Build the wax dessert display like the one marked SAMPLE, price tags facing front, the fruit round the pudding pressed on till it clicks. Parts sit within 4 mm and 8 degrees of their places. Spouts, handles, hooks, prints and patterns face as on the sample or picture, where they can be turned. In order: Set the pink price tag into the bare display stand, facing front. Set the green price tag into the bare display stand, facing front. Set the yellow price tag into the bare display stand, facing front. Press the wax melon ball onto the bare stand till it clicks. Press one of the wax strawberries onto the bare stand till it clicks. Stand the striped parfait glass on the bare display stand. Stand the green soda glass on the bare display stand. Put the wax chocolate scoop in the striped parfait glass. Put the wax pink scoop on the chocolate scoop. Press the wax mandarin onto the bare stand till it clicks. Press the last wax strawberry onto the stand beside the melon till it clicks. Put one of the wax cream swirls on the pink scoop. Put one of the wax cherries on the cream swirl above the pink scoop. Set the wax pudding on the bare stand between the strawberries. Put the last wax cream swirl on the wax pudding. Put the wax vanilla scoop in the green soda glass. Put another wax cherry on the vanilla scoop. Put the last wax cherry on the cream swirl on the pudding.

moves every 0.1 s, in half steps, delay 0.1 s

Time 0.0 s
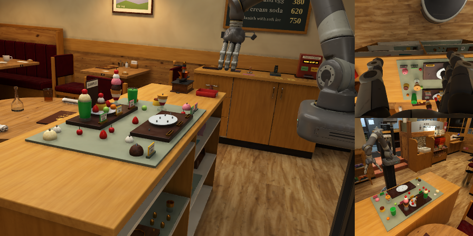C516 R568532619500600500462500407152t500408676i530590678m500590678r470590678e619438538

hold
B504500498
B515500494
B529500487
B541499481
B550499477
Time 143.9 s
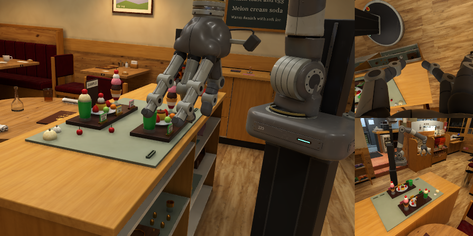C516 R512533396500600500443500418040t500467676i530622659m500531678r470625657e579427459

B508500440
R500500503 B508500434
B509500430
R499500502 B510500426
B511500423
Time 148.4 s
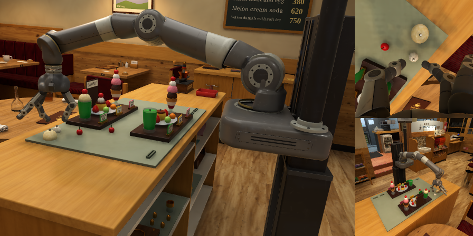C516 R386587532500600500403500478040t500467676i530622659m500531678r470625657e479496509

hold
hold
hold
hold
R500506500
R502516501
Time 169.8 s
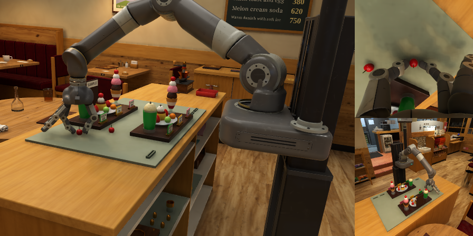C516 R409596529500600500403500477022t500477676i530622659m500522678r470622659e492475514

Rt500501499m500498499
Rt500504498i500501499m500493497r500501499
Rt500507497i500497503m500489495r500497503
Ri500493506m500489496r500493506
Rt500508497i500491507m500489496r500491507
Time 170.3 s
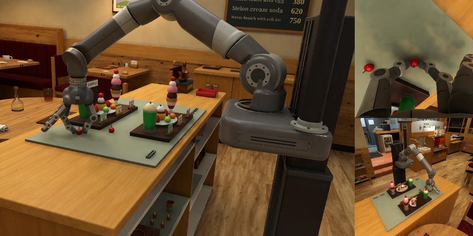C516 R409596529500600500403500477018t500479676i530621661m500519678r470621661e492475514

Ri500491506r500491507
R503490500i500493505r500493505
R504478501i500493504
R517460504t500507498i500492505r500497502
R531446507
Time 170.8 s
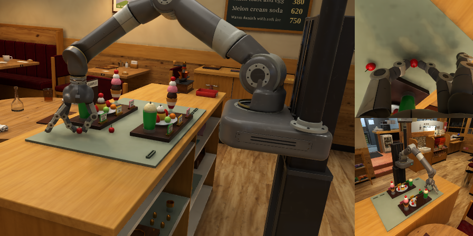C516 R410594529500600500403500477017t500479675i530609669m500519677r470609669e493473514

R552434512i500494503r500497501
R570428515
R582428519i500497501r500497502e575428504
R588432521i500496501r500493504
R593436521498500499500
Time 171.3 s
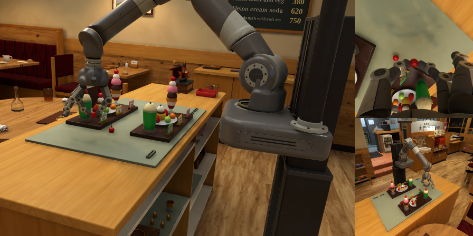C516 R426576533499600500403499477017t500479676i530600674m500519677r470606671e508455514

R595440521i500496502r500497501
R599446523r500498500
R599450523498502499500r500498501
R602456523r500496502
R602462523
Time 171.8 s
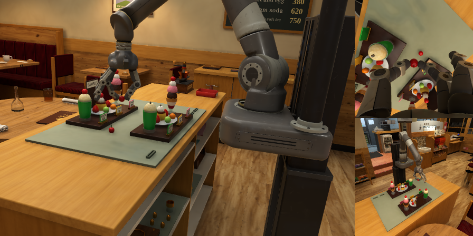C516 R452560539498600500403498477017t500479676i530595676m500519677r470599675e532438509

R593472521
R579486519
R554504514
R531514507
R515512503
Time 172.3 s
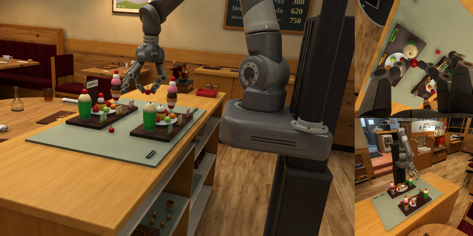C516 R475554544498600500403498478017t500479676i530594677m500519677r470596676e546431500

R506506502
hold
hold
hold
hold
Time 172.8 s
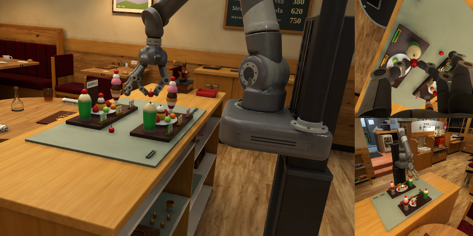C516 R477556544499600500403499478017t500479676i530594677m500519677r470596676e546431501

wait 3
R501502496
R501504491
R500506490
R501510491
R502512494500500503500
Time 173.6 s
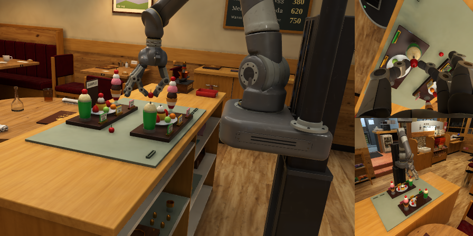C516 R477557543499600500403499478017t500479676i530594677m500519677r470596676e546431500

R501514498
R500516500
R499518502
R500516500
R501512498
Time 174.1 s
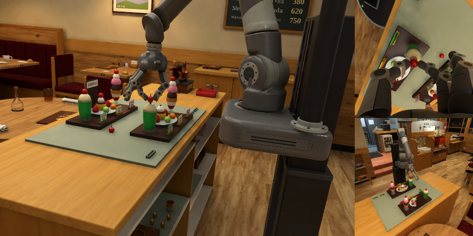C516 R477561542498600500403498478017t500479676i530594677m500519677r470596676e545432501

hold
hold
hold
Rt500504499m500495499
R500498500t500500499m500499500
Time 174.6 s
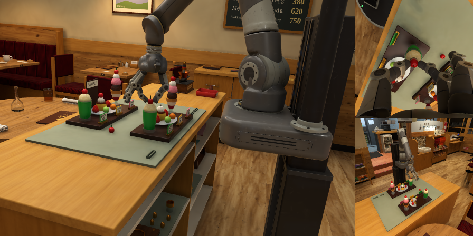C516 R478563542498600500403498478017t500479676i530594677m500519677r470596676e545432502

Rt500498500m500501500
R500498500t500497500m500502500
R500490500t500496500m500504499
R497478500t500494500i500509496m500506500r500508496
R493462500i500517491r500517490
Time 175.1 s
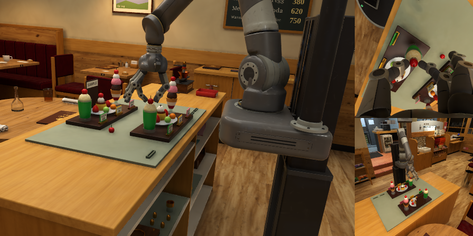C516 R478562542498600500403498478023t500476676i530594677m500522678r470596676e545432502

R483450500i500522486r500522486
R464456499500500497500i500519487
R442472499i500513490r500512491
R421502501i500507494r500507494
R410530500i500503497r500505496
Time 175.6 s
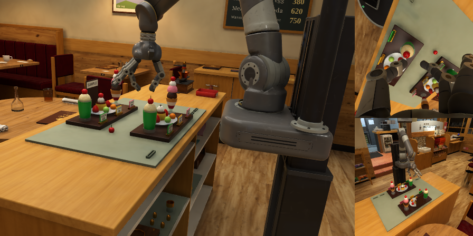C516 R470551542499600500402499478032t500471676i530621660m500527678r470619662e544432500

R410552500i500505496r500503497
R415568499i500503497
R425582499i500504496e428554547
R437588500502498501500i500502498r500504496e433558543
R454586499r500505496
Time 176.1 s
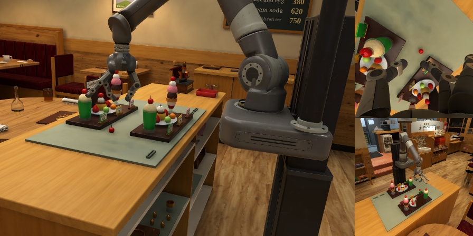C516 R446566542500600499402500478032t500471676i530623658m500527678r470620661e524444514

R471576499
R487558498
R496540499r500501499
R500522500
R500506500500500500500
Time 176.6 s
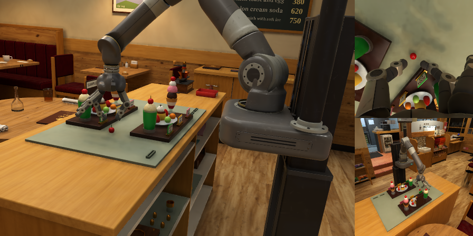C516 R438585542500600500403500477032t500471676i530625657m500527678r470625657e513455520

R502500501
hold
hold
R500500500
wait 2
R500508500
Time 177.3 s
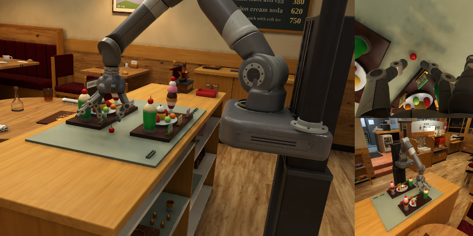C516 R438586542500600500403500477032t500471676i530625657m500527678r470625657e513455520

R501518498
R501530498500502500500
R501540498
R501538498502500501500
R498530499t500504500m500496500
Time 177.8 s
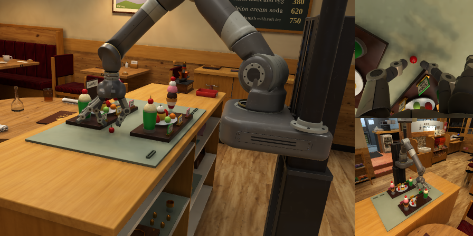C516 R439592542500600500402500478032t500471676i530625657m500527678r470625657e510458521

R500514500t500505500m500495500
R502506501
Rt500505500m500495500
R500500500t500505500m500495500
Rm500495500
